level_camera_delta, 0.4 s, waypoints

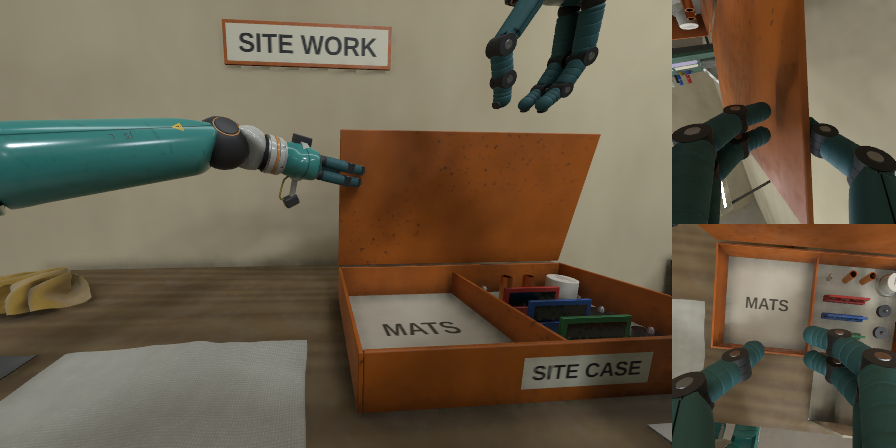R 225 -116 295, -8 94 33, 98 1 21, 32, tips 0 -25 146, 12 24 147, -12 24 147. L 30 -37 469, 82 13 56, -51 -27 82, 20, tips 0 19 145, 12 -19 147, -12 -19 147. Base. Head -12 8. Camera 246, 0 14 99, 100 0 0

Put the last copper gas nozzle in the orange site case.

R500500500500500500501t500501500i500500500m500499500 L500502489505502504501t500500500i500499500m500500500
